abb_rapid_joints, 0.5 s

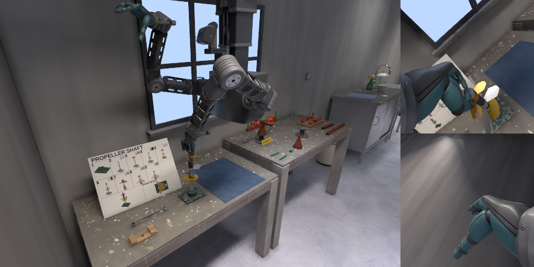R joints 97 12 -34 92 35 -76 37, 566 4 936, 71 42 -57, 56 18 81, 96, tips 15 -12 123, 21 106 124, 4 106 125, -13 107 122. L joints 124 10 -144 124 30 5 64, 315 -26 279, 1 -1 -100, 18 98 -1, 5, tips 18 -32 106, 18 -60 108, 6 -44 64, -10 -42 57. Torso joints 489. Base. Camera 919 897 851, -55 -75 -37, -80 60 -3
T_ROB_R: MoveAbsJ [97.0,11.7,-33.8,92.0,34.9,-75.7,37.4], vmax, fine, tool0;
T_ROB_R: g_MoveTo 96.0;
T_ROB_R: Set_thumb [15.0,-12.0,123.1];
T_ROB_R: Set_index [21.1,105.7,124.2];
T_ROB_R: Set_middle [4.0,106.3,125.3];
T_ROB_R: Set_ring [-12.5,106.7,121.6];
T_ROB_L: MoveAbsJ [123.5,9.6,-143.6,123.7,30.3,5.1,63.5], vmax, fine, tool0;
T_ROB_L: g_MoveTo 4.8;
T_ROB_L: Set_thumb [17.9,-32.2,106.4];
T_ROB_L: Set_index [18.0,-60.0,108.2];
T_ROB_L: Set_middle [6.5,-43.9,64.3];
T_ROB_L: Set_ring [-9.8,-41.6,56.8];
Set_torso [488.8];
Set_base [0.0,0.0,0.0];

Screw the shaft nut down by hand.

T_ROB_R: MoveAbsJ [97.0,11.7,-33.8,92.1,34.9,-75.8,37.4], vmax, fine, tool0;
T_ROB_L: MoveAbsJ [114.1,2.4,-135.2,102.4,-17.5,50.8,62.9], vmax, fine, tool0;
T_ROB_L: g_MoveTo 0.0;
T_ROB_L: Set_thumb [18.6,-38.9,103.1];
T_ROB_L: Set_index [19.1,-52.0,104.5];
T_ROB_L: Set_middle [6.5,-44.4,63.6];
T_ROB_L: Set_ring [-10.3,-42.4,55.7];
Set_base [0.1,-0.1,0.0];
